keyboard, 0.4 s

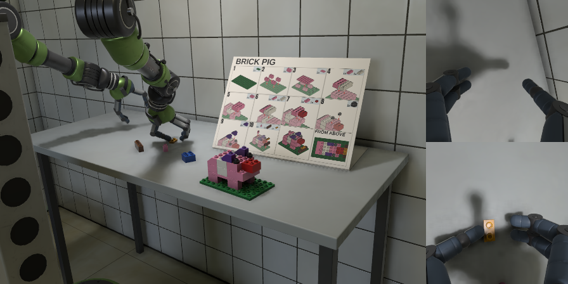R -142 390 1242, 35 88 33, 92 -26 -30, 35, tips 0 -26 129, 12 26 131, -12 26 131. L -311 336 1455, 31 87 39, 86 -43 28, 80, tips 0 49 145, 12 -47 146, -12 -48 147. Base. Camera 1138, -2 31 95, 100 6 0

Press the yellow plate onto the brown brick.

R> d1 r11 s1 z2
